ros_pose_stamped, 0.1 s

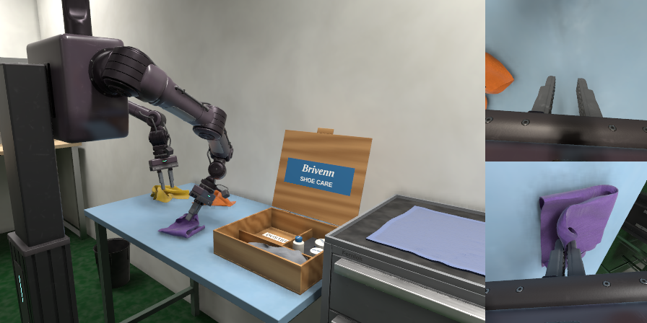R 387 -37 41, -56 15 -81, -81 -30 50, 3. L 432 170 116, 1 -21 -98, -97 25 -6, 28. Base. Camera -363 -1035 523, 71 68 -21, 69 -72 0
right_pose: {position: {x: 0.3869, y: -0.0373, z: 0.0405}, orientation: {x: 0.754, y: -0.581, z: -0.282, w: 0.118}}
right_gripper: {position: 0.0034}
left_pose: {position: {x: 0.4323, y: 0.1704, z: 0.1160}, orientation: {x: 0.605, y: -0.789, z: 0.088, w: 0.063}}
left_gripper: {position: 0.0285}
base: {forward: 0.0000, left: 0.0000, turn_left: 0.000}

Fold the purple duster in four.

right_pose: {position: {x: 0.3887, y: -0.0362, z: 0.0290}, orientation: {x: 0.751, y: -0.581, z: -0.286, w: 0.125}}
right_gripper: {position: 0.0000}
left_pose: {position: {x: 0.4323, y: 0.1705, z: 0.1157}, orientation: {x: 0.605, y: -0.789, z: 0.087, w: 0.063}}
base: {forward: -0.0001, left: -0.0001, turn_left: 0.000}
